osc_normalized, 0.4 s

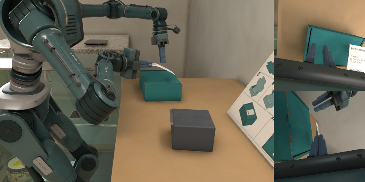R 418 17 966, 84 53 -16, 16 5 99, 0. L 508 170 948, 9 -17 -98, -2 -99 16, 20. Base. Camera 260 -1001 1204, 10 94 -32, 99 -11 1

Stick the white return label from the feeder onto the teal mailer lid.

[0.032, 0.188, -0.225, 0.006, 0.095, 0.027, 1.00, 0.002, 0.003, 0.000, -0.001, -0.001, 0.008, 0.64, 0.000, 0.000, 0.000]
